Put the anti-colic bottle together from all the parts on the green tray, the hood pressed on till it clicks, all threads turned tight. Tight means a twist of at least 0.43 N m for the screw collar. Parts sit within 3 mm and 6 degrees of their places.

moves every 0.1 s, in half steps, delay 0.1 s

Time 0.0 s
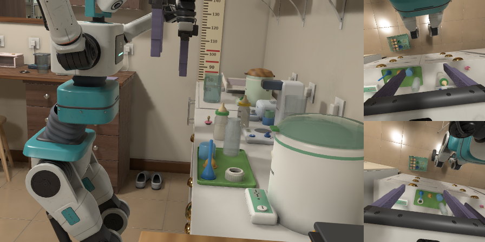C514 R488525520500600500498500600128e423475487 L507547595500600500498500600128e493493668

hold
B503500506
B510500520
B519501537
R507502503 B527501552
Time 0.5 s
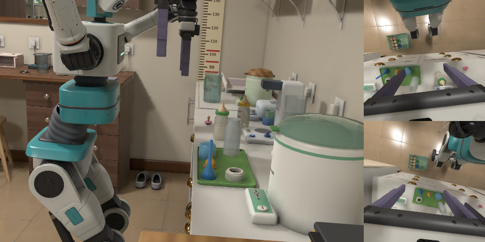C514 R494524523501600500494500600128e428475487 L509547599500600500494500600128e493493670

L502502503 B531502560
B531502560
R498498501 B527501552
B520500538
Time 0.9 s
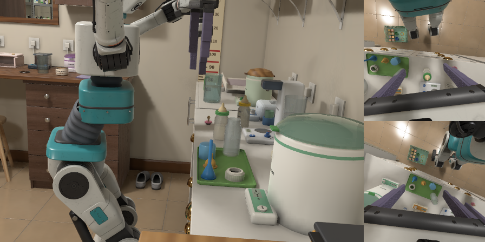C514 R520525541500600500476500597128e460474493 L522547618500600500476500597128e493493684

B510500520
L498498497 B502500502
R495500496 B499500489
B499500479
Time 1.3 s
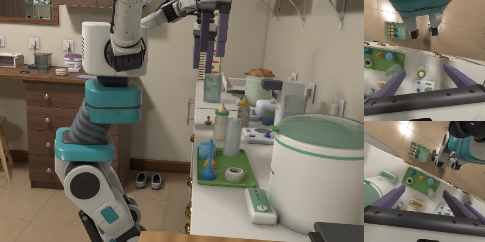C514 R527525546500600500472500596128e473474497 L525547623500600500472500596128e492493690

B500500471
R500500500 L502500499 B500500462
B500500453
B500500445
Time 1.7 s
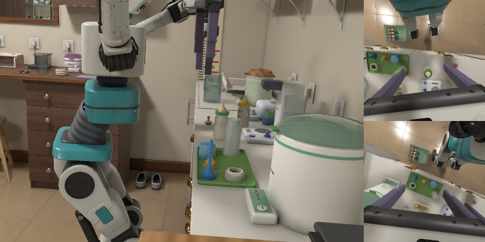C514 R520525537500600500481500598128e463475493 L526547613500600500482500598128e499493684

R499500498 B501500439
B501500433
B500500428
R499500498 L499500498 B500500424
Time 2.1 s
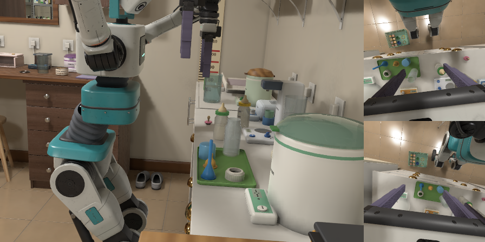C514 R505525521500600500501500600128e442475489 L526547595500600500501500600128e513493671

L499500498 B500500422
B500500421
B500500421
B500500422
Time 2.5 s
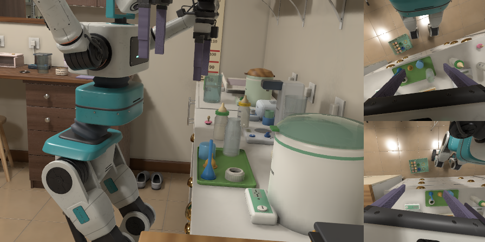C514 R483525506500600500525500597128e415475490 L521547573500600500525500597128e526493650

B500500424
B500500428
B500500433
B500500439
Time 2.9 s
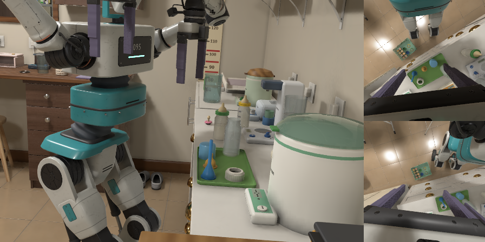C514 R460525497501600500546499589128e389475498 L512547554500600500546500589128e534493627

B500500445
B500500453
B500500462
R503500500 L501500502 B500500471
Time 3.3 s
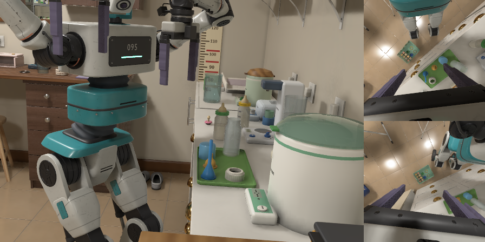C514 R442525494501600500560499580128e371475507 L503547542500600500560500580128e537493610

B500500480
B500500490
L501500502
hold
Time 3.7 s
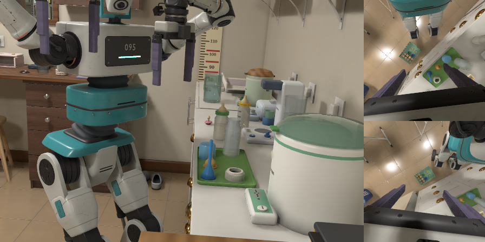C514 R437525494501600500564500577128e365475511 L500547539500600500564500577128e537493603

hold
hold
R498502501 L500500500
R494510502503506500500 L502498506504494505500
R490522503507514503500 L507498513507486510460
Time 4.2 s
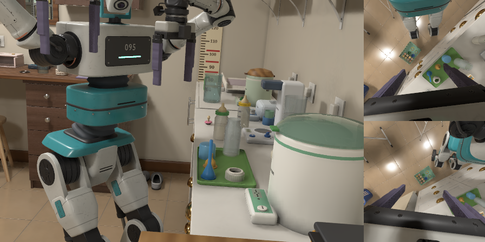C514 R437525494500600500563500577128e366475511 L500547539500600500564500577128e537493603

R484532505511520505500 L510498517511478515460
R480540507512526503460 L512496523513474518460
R479542508512528503460 L512494523512472521460
R477544509515528504460 L512494523511472522470
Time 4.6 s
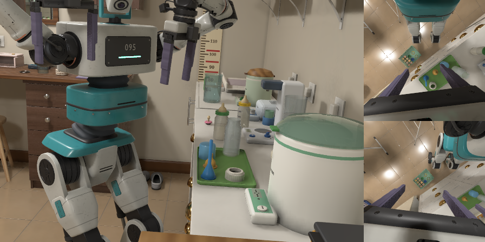C514 R434531495499600507574496567128e363478510 L502546543489599506551500586094e540495605

R479544508514528502500e478522496 L512494523509472523500
R479542505514528502460 L511494522509472523500
R478542506514528502460 L511492522508474524500
R478542506513530501463 L511494519506474522500
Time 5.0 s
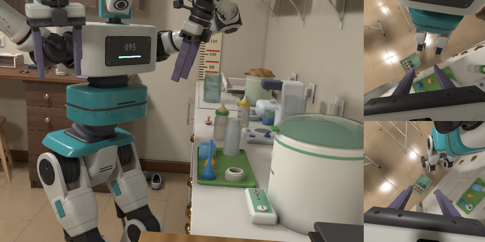C514 R429541497500598518587491548071e358483508 L505545548471595509531500595064e545499611

R480542507513530501500 L511492519505472524500
R481542509514528499500e473524510 L511492519503472525500
R481542509513528498500 L513492518502472523500
R482542506513530498500 L513494518502472523500
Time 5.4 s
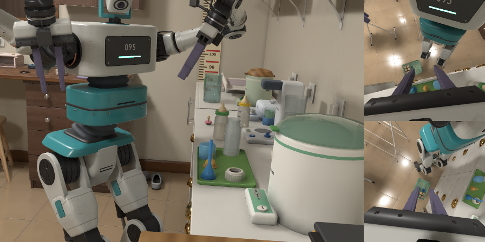C514 R424551499506596529595486527034e352490509 L507543552452588505511501599064e551504620

R482542506513530498500 L512492516500472524500e518520556
R483542507512528496500 L513492515499472526500
R490540507515528497500 L515490517498474524500
R502538506518528497500 L515490517495474524500
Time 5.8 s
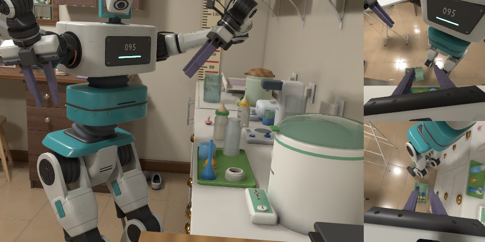C514 R421560500516592536598482503034e346494515 L510542555437578493489500599064e556509633

R526536508520526498500 L515492514495472524500
R551532512524522500500 L517490513495472524500
R571524513528516502500 L517490513492472523500
R585518512530512500500 L517490513489472523500
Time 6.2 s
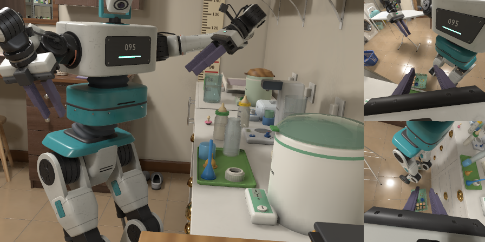C514 R426568502526585547596482481034e346497510 L513539559428565476468500595064e558516647

R591516513530510498500 L518490514489474523500
R591514513529508496500 L519490513489474523500
R584512510528508497500 L518490511489474518500
R576510509525508497500 L515490511489476515500
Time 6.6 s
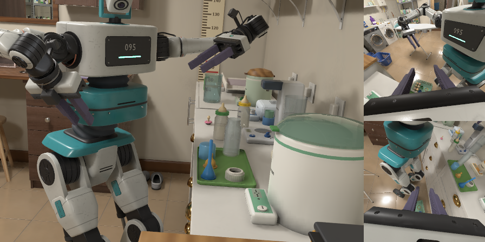C514 R443571505529573561595487471034e356517491 L517537561425551458451500587064e556523663

R581510510524508495500 L517490513487478517500
R594510513525508494500e579622480 L519490513486476518500
R603510516520508498500e589586483 L524490512484472519500
R605506518506506501500 L523488515483472517500
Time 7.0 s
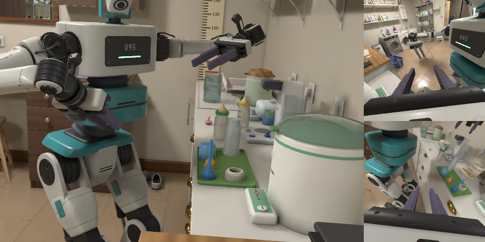C514 R463574507536557574592491462034e370550483 L521535564430535438434500575064e551527677

R596500519489506505500 L523488515482474516500
R580496518477504509500 L523490515481472514500
R568494515471502511500 L525488517481472514500
R561492513468502511500 L525488517479474512500
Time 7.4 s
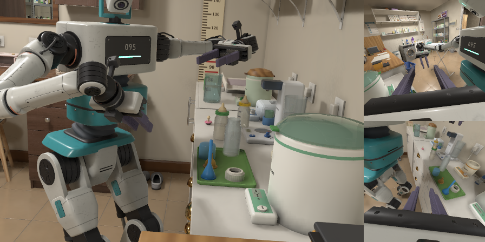C514 R484574511535561571591494460034e392559479 L527532567442517420419500559064e542530692

R558492512468502511500 L522490514481478511500
R559492514469502512500 L515494511486484508500
R561492513471502514500 L509496506492490503500
R560492511469502515500 L504498502
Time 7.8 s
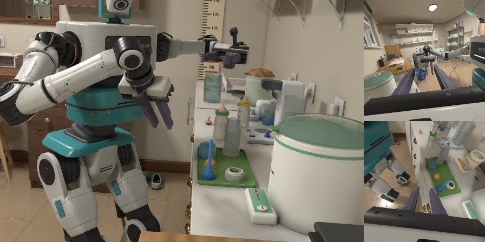C514 R497573514529579554592494460034e412554477 L531530570456501410410500544064e533529701

R558490512469502515500
R557488513471502514500e589444517
R557490513471504514500e577424518 L500500500
R558490512471504514500e576414526
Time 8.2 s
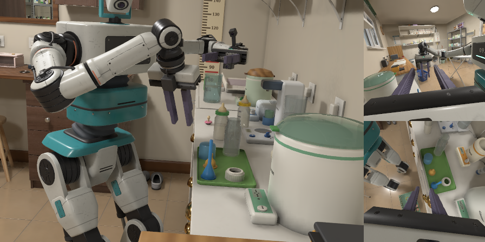C514 R510571516518592535592496461034e433544479 L532530570457500410410500543064e532529701

R558488512471502514500e577412538 Le500500500
R558488512472502516500e578410552
R554502510473504514500e570434558
R549528509475504510500
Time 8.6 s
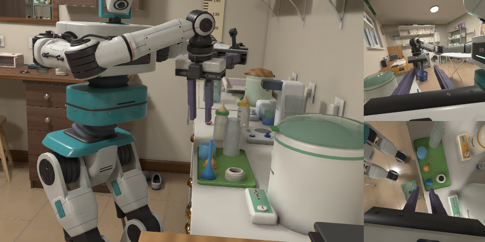C514 R523568519506599513591500459034e451525488 L532530570457500410410500543064e533529701

R535548507481502509500
R515552504
R504540502
R500518500
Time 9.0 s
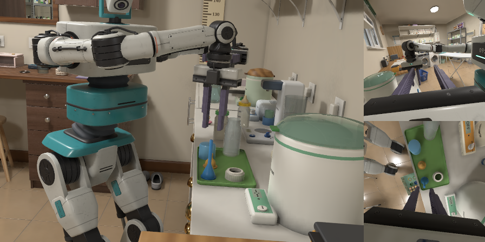C514 R531576520499600500590501457034e461523497 L532530571457500410410500543064e533529701

hold
hold
hold
hold
R500520500500500500497
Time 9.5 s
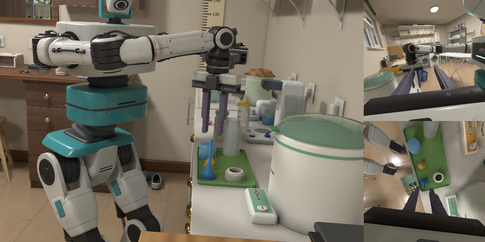C514 R531579520500600500591500458034e461524496 L532530570457500410410500543064e533529701

R500538500
R500542500
R500536500
R501532502
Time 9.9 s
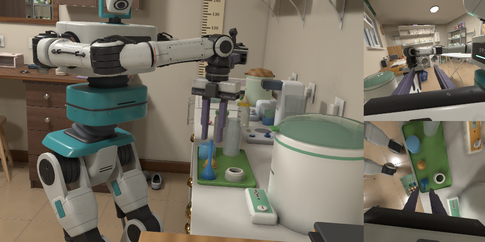C514 R531585520500600500591500458034e461527496 L532530570457500410410500543064e533529701

R500526500500500500497
R500516500
R500506500500500500497
R500502500
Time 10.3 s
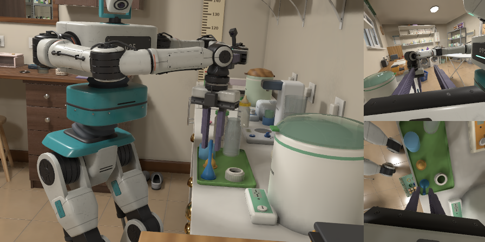C514 R531591520500600500591500458028e460530496 L532530570457500410410500543064e533529701

R500502500500500500497
hold
R500500500500500500497
hold
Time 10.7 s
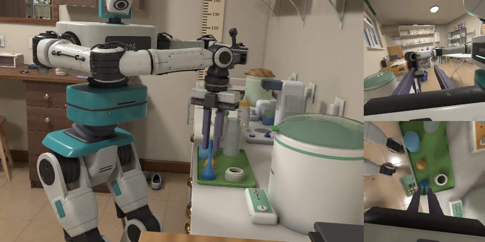C514 R531591520500600500591500458022e460530496 L532530570457500410410500543064e533529701

R500500500500500500497
hold
R500500500500500500497
hold
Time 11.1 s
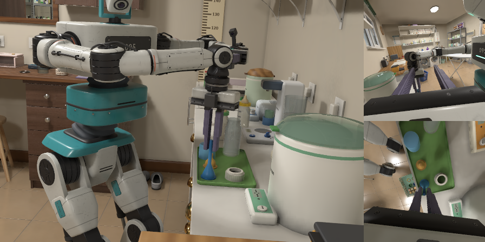C514 R531591520500600500591500458016e460530496 L532530570457500410410500543064e533529701

R500500500500500500497
hold
R500500500500500500497
hold
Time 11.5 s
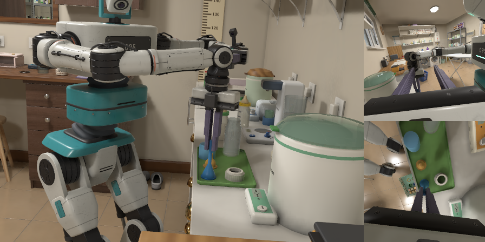C514 R531591520500600500591500458010e460530496 L532530570457500410410500543064e533529701

hold
hold
R500488500
R500466500
R499450506506500495500
